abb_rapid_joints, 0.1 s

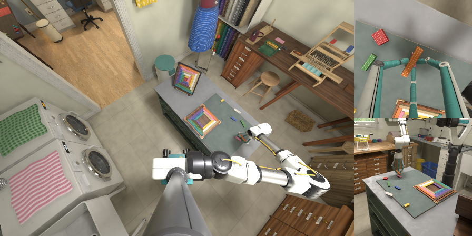R joints 69 107 -106 117 77 -55 -105, 245 -610 73, 0 0 -100, -48 88 0, 21, tips 0 -19 199, 12 9 198, -14 9 198. Torso joints 485. Base. Camera 28 -9 1164, 36 0 -93, -1 -100 0
MoveAbsJ [69.1,106.6,-106.3,117.3,76.9,-55.3,-104.8], vmax, fine, tool0;
g_MoveTo 21.0;
Set_thumb [0.0,-19.3,199.5];
Set_index [12.2,8.6,198.3];
Set_middle [-13.7,9.0,197.9];
Set_torso [485.1];
Set_base [0.0,0.0,0.0];

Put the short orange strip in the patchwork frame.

MoveAbsJ [69.1,106.6,-106.2,117.5,76.7,-55.3,-104.6], vmax, fine, tool0;
g_MoveTo 5.7;
Set_thumb [0.0,-9.3,196.5];
Set_index [13.2,2.6,197.5];
Set_middle [-14.3,3.2,197.1];
Set_base [-26.1,-34.1,7.1];
